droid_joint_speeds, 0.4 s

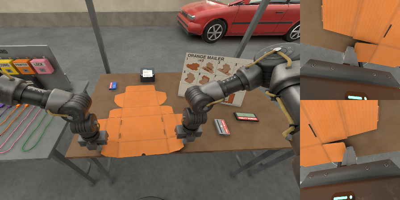R joints 98 27 -125 123 -60 -10 1, 411 -209 26, 0 -1 -100, 0 -100 1, 0. L joints 99 27 -126 122 -59 -9 0, 414 211 25, 0 1 -100, -1 -100 -1, 0. Torso joints 693. Base. Camera 132 -8 613, 71 -7 -70, -9 -100 0

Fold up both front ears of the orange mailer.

[0.14, -0.15, 0.13, 0.06, -0.08, 0.18, 0.22, 0.99, 0.14, -0.14, 0.13, 0.06, -0.09, 0.18, 0.23, 1.00, -0.001, 0.000, 0.000, 0.000]
